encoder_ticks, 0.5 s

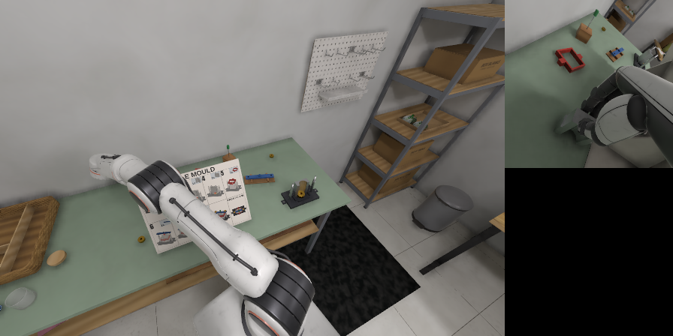R joints -19 64 53 -63 101 96, 738 110 73, 0 -1 -100, -16 -99 1, 3, tips 22 53 177, 34 77 178, 9 77 178, -14 57 93, -30 56 84. Torso joints 573. Base. Head -36 45. Camera 5 125 842, 57 -42 -70, -59 -81 1
1832,2775,2649,1329,3199,3142,3,22,53,177,34,77,178,9,77,178,-14,57,93,-30,56,84,573,0,0,2048,1637,2561

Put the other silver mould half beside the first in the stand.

1834,2760,2655,1324,3207,3132,0,25,80,167,31,64,173,8,64,171,-14,57,85,-29,57,77,573,0,0,2048,1638,2560
